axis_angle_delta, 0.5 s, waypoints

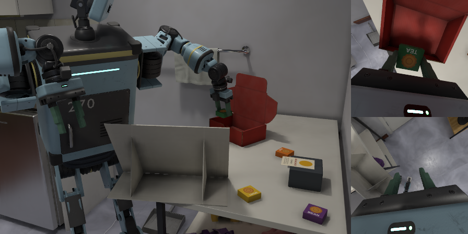R 370 -149 340, 32 10 -94, 32 -95 1, 51. L 22 651 138, -3 21 -98, 100 8 -1, 57. Base. Camera 1226 -331 641, -82 48 -32, 51 86 -3

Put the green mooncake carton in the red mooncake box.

right position: 0.0 0.0 0.0; rotation: 0.56 0.62 -0.55 0.2
left position: -2.2 4.1 0.6; rotation: 0.22 0.17 -0.96 1.1; gripper: 5.4
